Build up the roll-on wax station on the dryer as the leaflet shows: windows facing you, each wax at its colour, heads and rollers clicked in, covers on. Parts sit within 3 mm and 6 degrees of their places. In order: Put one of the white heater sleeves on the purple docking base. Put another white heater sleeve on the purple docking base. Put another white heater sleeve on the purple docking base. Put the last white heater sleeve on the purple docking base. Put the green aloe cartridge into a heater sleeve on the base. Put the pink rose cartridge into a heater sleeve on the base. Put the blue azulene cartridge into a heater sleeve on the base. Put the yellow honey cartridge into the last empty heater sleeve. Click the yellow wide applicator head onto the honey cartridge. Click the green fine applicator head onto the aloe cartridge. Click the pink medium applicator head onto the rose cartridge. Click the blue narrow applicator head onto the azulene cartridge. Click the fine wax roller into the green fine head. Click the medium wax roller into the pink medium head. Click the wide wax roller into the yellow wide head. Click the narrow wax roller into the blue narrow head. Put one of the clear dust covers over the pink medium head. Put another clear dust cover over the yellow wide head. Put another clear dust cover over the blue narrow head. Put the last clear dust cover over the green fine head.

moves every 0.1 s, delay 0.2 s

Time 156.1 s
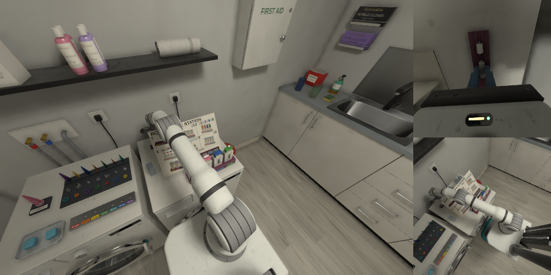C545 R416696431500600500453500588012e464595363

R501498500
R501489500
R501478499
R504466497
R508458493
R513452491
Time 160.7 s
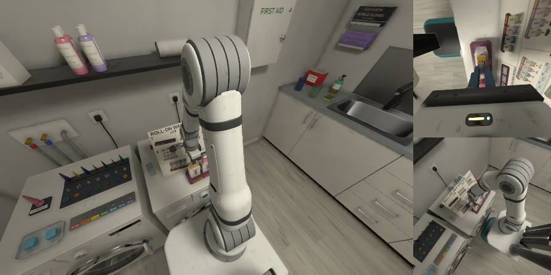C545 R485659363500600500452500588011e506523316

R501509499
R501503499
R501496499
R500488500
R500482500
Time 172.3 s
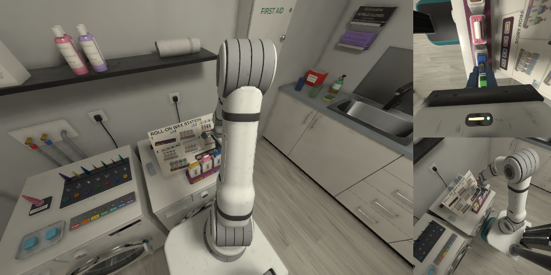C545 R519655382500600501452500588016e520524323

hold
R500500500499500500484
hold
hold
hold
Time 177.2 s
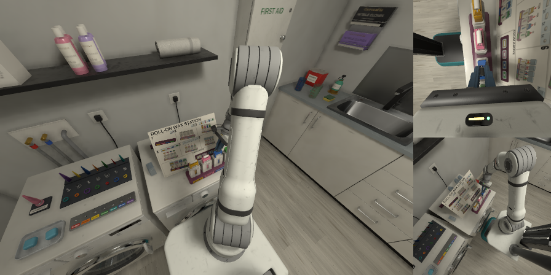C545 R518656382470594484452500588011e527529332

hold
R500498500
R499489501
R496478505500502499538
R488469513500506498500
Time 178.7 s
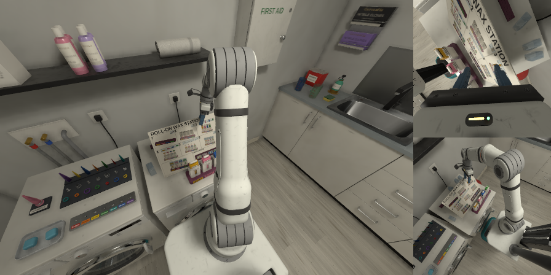C545 R492626414477597492499508600056e516530333

R466511542499518497500
R468522537500517497500
R471531531501516496500
R474539527501514496500
R476544524501513496500
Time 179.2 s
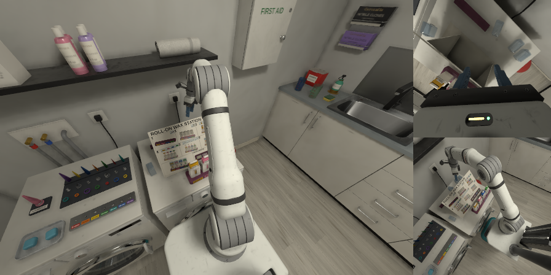C545 R474631436483598496532510594056e506543350

R478547521500512495500
R480548520500511495500
R480549519500511495500
R480549519501511495500
R480547517501510496500
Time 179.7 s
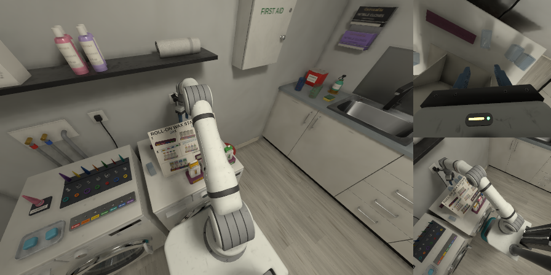C545 R461656448492600498553506584056e495563364

R482544516501509496500
R487535513501507497500
R491524509501505498500
R496511504501503499500
hold
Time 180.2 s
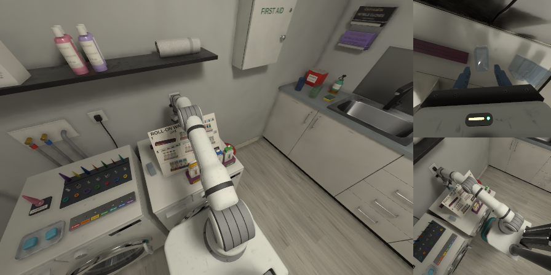C545 R452678456500600499567501574056e486590373

R500500500500500500500
hold
hold
R498509501
R497518502
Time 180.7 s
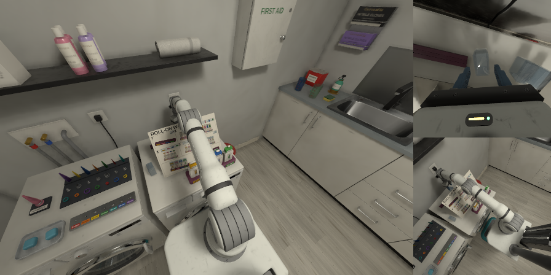C545 R451680457500600500568500573056e485595374

R497523501
R499520500
R500512499
R500505500
hold
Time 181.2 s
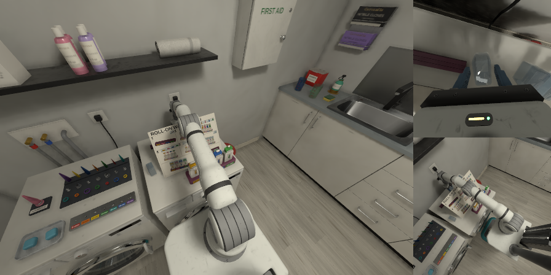C545 R450689457500600500568500573056e484602375

hold
R501499500500500500460
R501500500500500500460
R500500500500500500460
R500500500500500500460
R500499500500500500461
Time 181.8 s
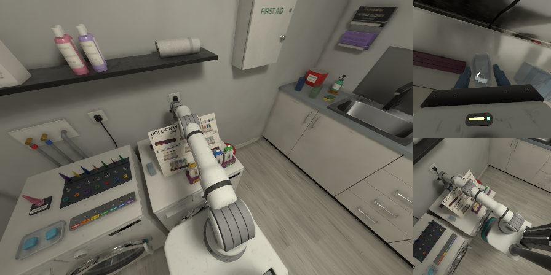C545 R450690457500600500568500573048e484603375

hold
R500498500
R500489500
R501477499501499500500
R504464494501496500500
R507456489501493500500
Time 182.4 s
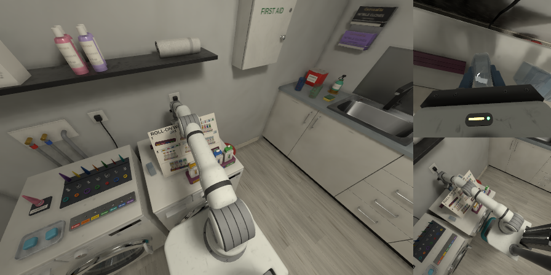C545 R450688457500600500568500573038e484602375

R510451485502489500500
R511449482503487500500
R513448480503486500500
R514449479503485500500
R514450479502485500500
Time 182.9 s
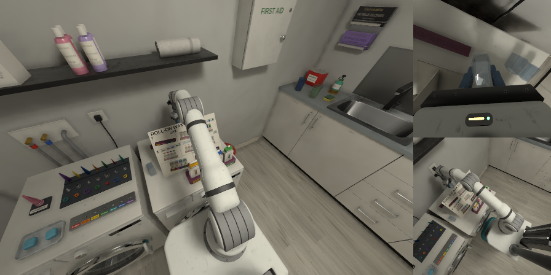C545 R455663450499600505554497584038e488568365

R514450479502485499500
R514451479502485498500
R515452477502485498500
R516454475501484498500
R517457472500484498500
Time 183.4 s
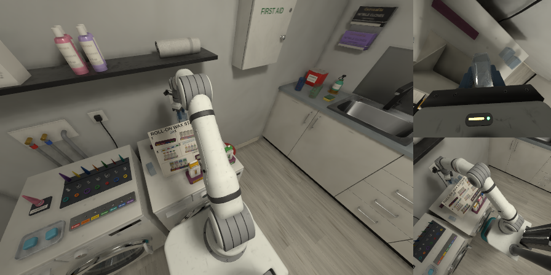C545 R462638440498600509530492595038e494549353

R519466468499485498500
R521477464498485498500
R524490458498485498500
R527502454498486499500
R527513453498487499500
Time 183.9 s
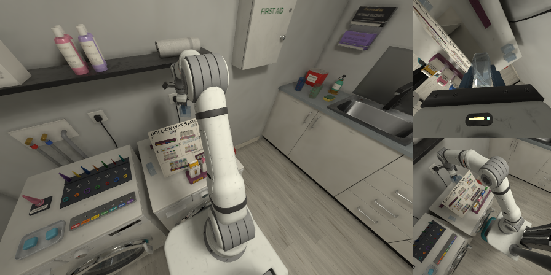C545 R473618422499600509498491600038e504529331

R526520455497487498500
R525525457497488498500
R524527458497489499500
R524528458498489499500
R523529459498489499500
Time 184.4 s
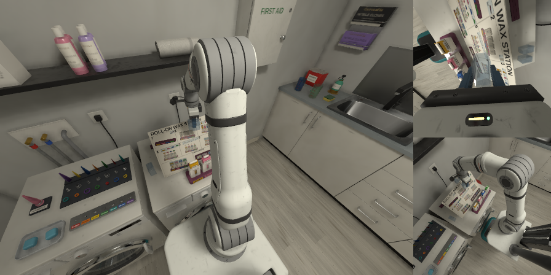C545 R486626400499600505476495597038e510523318

R522529460497489499500
R521528463498490499500
R517522471498492499500
R512515479499495499500
R506508490
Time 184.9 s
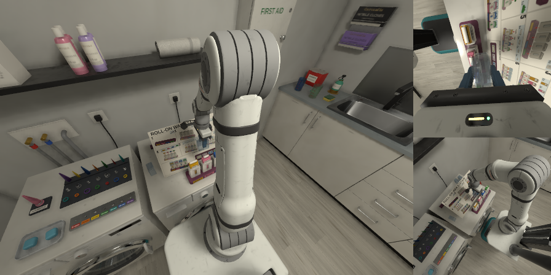C545 R499643376500600501455499589038e515519309

R502502497499499500500
hold
R500500500500500500500
hold
hold
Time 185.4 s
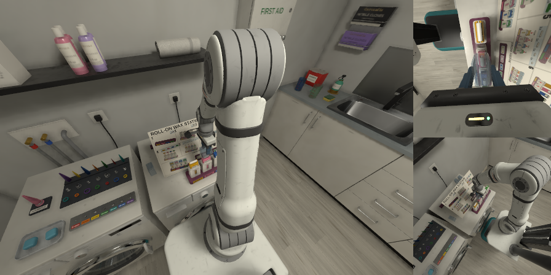C545 R502645372500600500452500588038e515519309

R500502500
R500506501
R501515500500499500500
R501523500
R500527500
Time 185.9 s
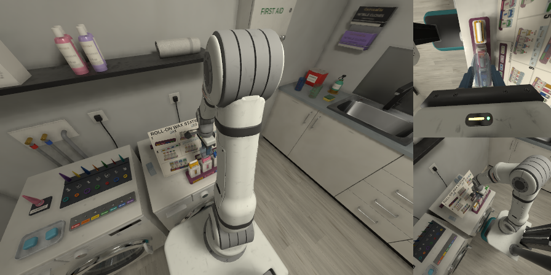C545 R502647372500600500452500588038e515520312

R499525501
R500518500
R500511500
R500507500
R500506500
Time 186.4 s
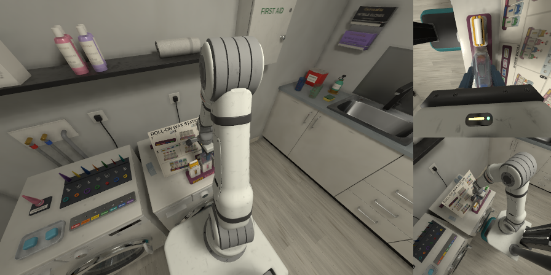C545 R502660372500600500451500587038e513524321

hold
hold
R500502500
hold
R500502500500500500513
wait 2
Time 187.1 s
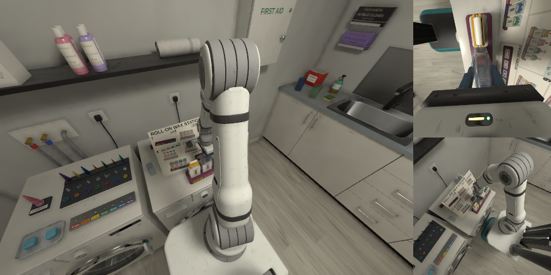C545 R502661372500600500451500587038e512524323

hold
R500497500
R500488499
R499478499
R496474499500502499500
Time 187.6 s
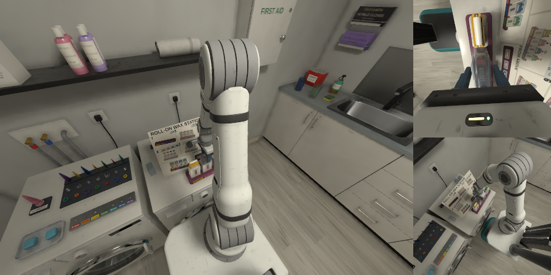C545 R502661372500600500451500587051e513524321

R489476498499504499506
R475483495498508498500
R461490492498513496500
R452498490497516495500
R448504490497517496500
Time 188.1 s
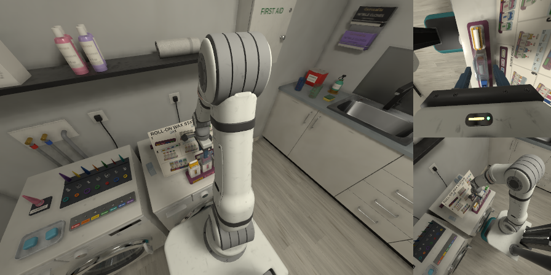C545 R496650371502600499457502590053e512521313

R447508490497518496500
R447510489498518495500
R447511489498518495500
R447512490498518495500
R448513491498518494500
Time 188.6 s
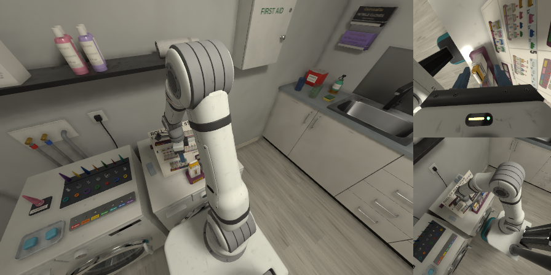C545 R466652365512599492492509599057e494526319

R447514492498519494500
R447515493499519494500
R448516495499520494500
R450518499499522493500
R451520505499523492500
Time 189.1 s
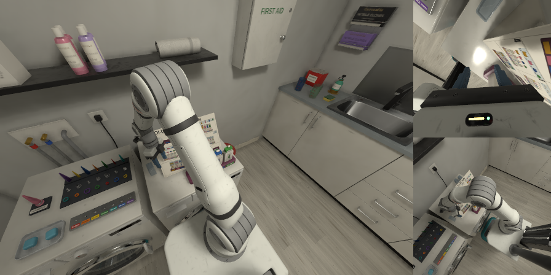C545 R441659361519597485524510597057e477536324

R455523513499525491500
R462526520499526491500
R475527526498525493500
R486525530498523494500
R495518527498518496500
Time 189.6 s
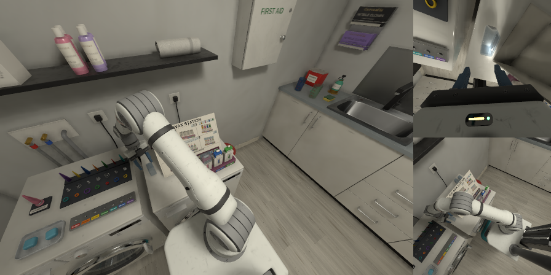C545 R416670365526593474564504576057e457558334

R500512519499512498500
R502506509500506499500
hold
hold
R500499501
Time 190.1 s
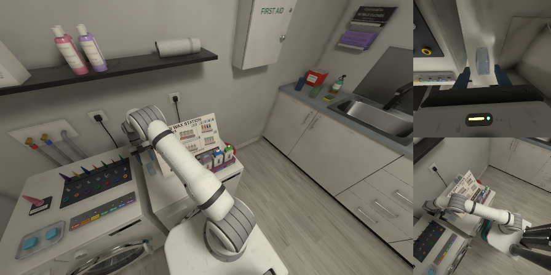C545 R412679376524590464584500555057e454574345

hold
R501501499
R504510494
R508518490
R509522489
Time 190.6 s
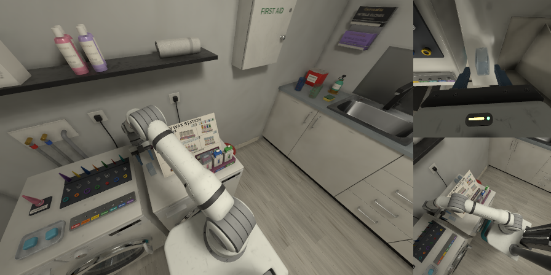C545 R412680376524590464584500555057e454574345

R507521491
R504514494
R501507497500500500460
R500502499500500500460
R500500500500500500460
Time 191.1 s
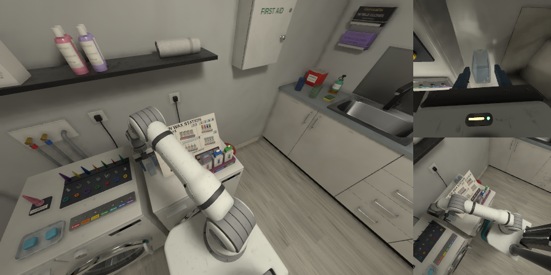C545 R416689372524590464584500555057e454575345

R500499500500500500460
R500499500500500500462
hold
R500498500
R498490504
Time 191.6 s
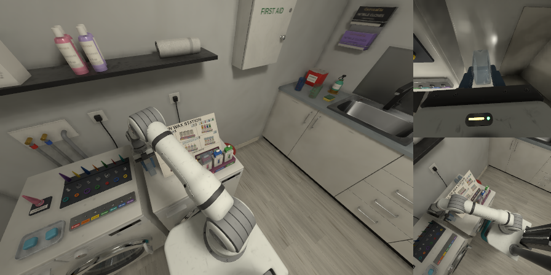C545 R416689371524590464584500555038e453575345

R496481506500499500500
R493474503501495500500
R492471496502489500500
R498467488503483501500
R508465483503478501500
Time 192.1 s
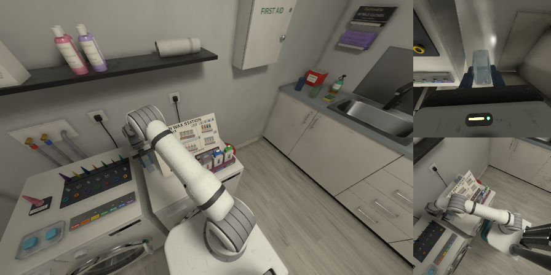C545 R413681373526590466580499559038e454573344

R521464481503474502500
R532465483502471502500
R540467486501471502500
R545470489501472501500
R547473491500472500500
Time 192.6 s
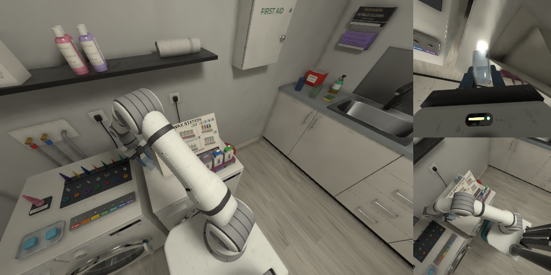C545 R425661364534593487541498591038e463547328

R548475493500472499500
R549478494500473498500
R551480495500474497500
R552483497500475496500
R552487498500476496500
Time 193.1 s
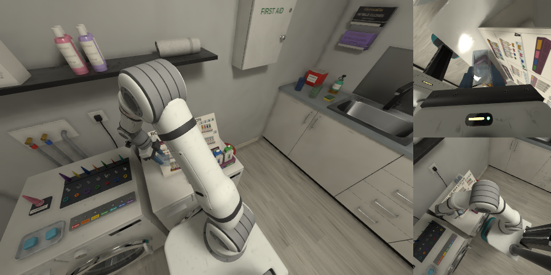C545 R449649360536593503495498600038e478532317

R549492499500479496500
R544497500501483496500
R534501501501487496500
R524502501500491497500
R512502500500495498500
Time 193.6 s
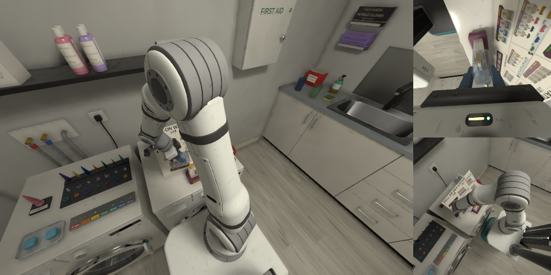C545 R474644359538591519457499590038e496522306

hold
R500499500
hold
hold
hold
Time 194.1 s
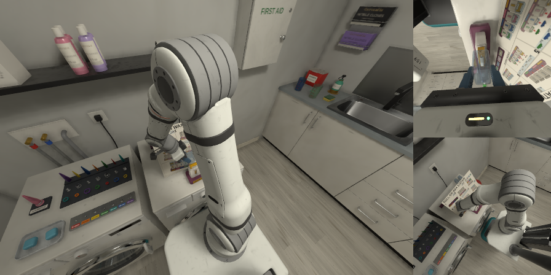C545 R479645359538590521451500587038e499521305

R506501503500501500500
R512503506
R514503508
R513504507
R508513504
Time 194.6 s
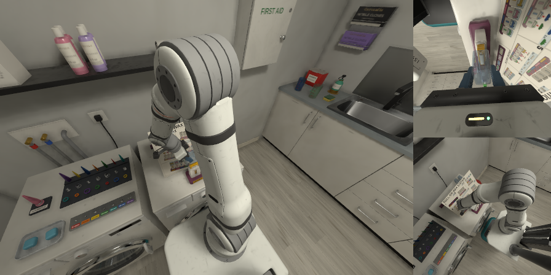C545 R483646362538590521452500588038e500521306

R503523501
R500528500500501500500
R499527500
R500519500
R500511500
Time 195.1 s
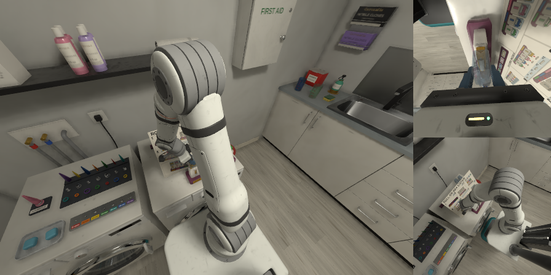C545 R485657363539590520453500588038e494525314

R500507499
R500506500
R500504500
hold
hold
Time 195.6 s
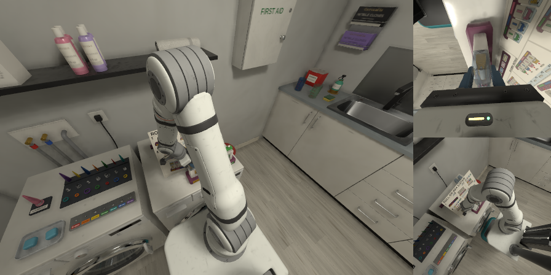C545 R485661363538590520453500588038e491526317

R500503500500500500513
hold
hold
hold
R500497500
R500488500
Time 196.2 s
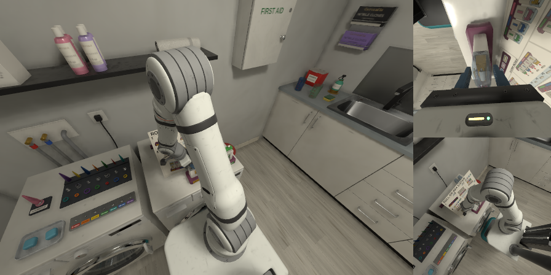C545 R485662363538590520453500588051e491527317

R500478501
R501471502501501501500
R500468507501502501497
R498468519501506503500
R496469531502511506500
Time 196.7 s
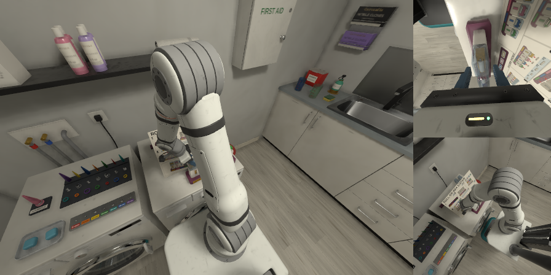C545 R485652364538590521454499589051e498522310

R496472541503514508500
R495475545504516508500
R495477547503517508500
R494479548503517508500
R495481549503517509500
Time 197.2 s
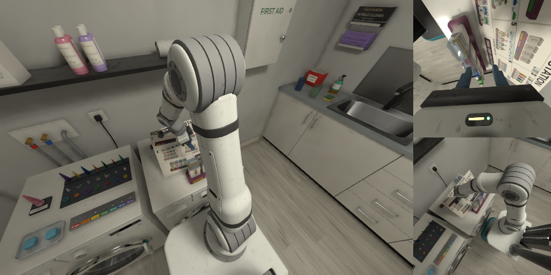C545 R483638380531593517473491596048e502522311

R495482549503518509500
R495484550503518508500
R494486550502518508500
R494490551502519508500
R495496551502520508500
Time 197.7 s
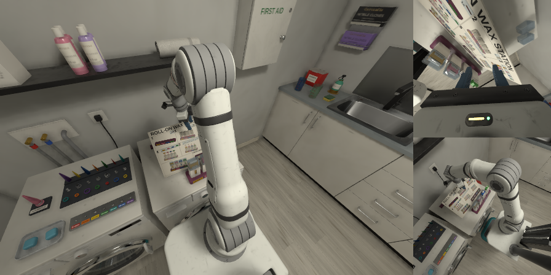C545 R479628407521597513508485599048e501527325

R496507550502520508500
R497518547502519508500
R498528542503518507500
R500535539503518507500
R501540535503517506500
